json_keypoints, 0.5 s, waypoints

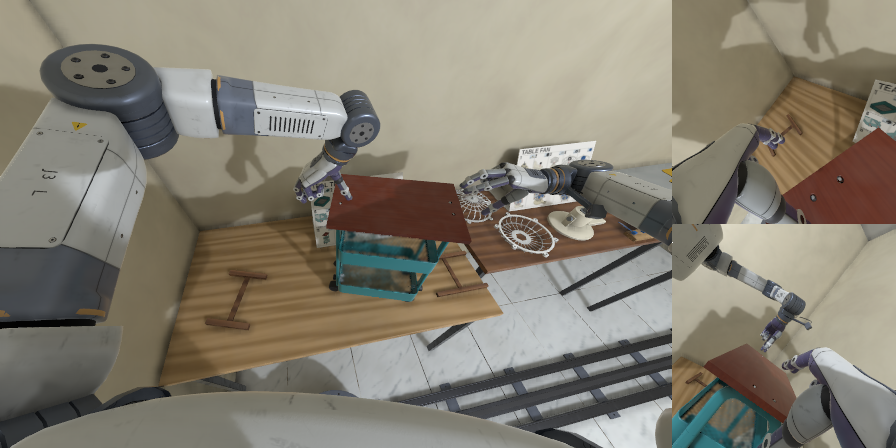R 571 -315 479, 1 70 -72, -2 72 70, 96, tips 15 -12 123, 24 101 126, 6 106 126, -10 40 66, -22 39 60. L 552 68 478, 1 -19 -98, -11 -98 18, 96, tips 15 12 123, 24 -105 124, 7 -106 126, -10 -40 66, -21 -39 60. Base. Head 5 49. Camera 128 7 866, 65 5 -76, 8 -100 0
{"right": {"points": [569.4, -398.1, 565.0, 571.8, -356.1, 438.5, 569.6, -272.9, 519.3], "thumb": [15.3, -12.0, 123.1], "index": [23.7, 101.5, 125.7], "middle": [6.0, 106.1, 125.5], "ring": [-9.9, 40.3, 66.1], "little": [-21.6, 38.9, 60.0]}, "left": {"points": [551.6, 90.6, 595.8, 546.3, 11.7, 488.5, 558.6, 125.0, 467.2], "thumb": [15.4, 12.2, 123.0], "index": [23.6, -105.1, 124.4], "middle": [6.5, -106.2, 125.5], "ring": [-9.8, -40.4, 66.1], "little": [-21.2, -39.5, 59.6]}, "base": [0.0, 0.0, 0.000], "head": [0.082, 0.859]}

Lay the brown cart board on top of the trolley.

{"right": {"points": [505.2, -460.3, 594.3, 507.5, -418.2, 467.9, 505.2, -335.0, 548.7], "thumb": [15.5, -12.0, 123.0], "index": [24.0, 105.7, 123.9], "middle": [6.0, 106.3, 125.5], "ring": [-9.8, 40.2, 65.4], "little": [-21.4, 39.7, 59.3]}, "left": {"points": [518.9, 170.4, 626.3, 513.5, 91.7, 518.9, 525.8, 205.1, 497.8], "thumb": [15.4, 12.5, 123.8], "index": [23.6, -105.5, 124.5], "middle": [6.5, -105.8, 125.5], "ring": [-9.9, -40.4, 65.5], "little": [-20.9, -39.5, 59.6]}, "base": [0.2, -0.9, 0.000], "head": [0.083, 0.859]}
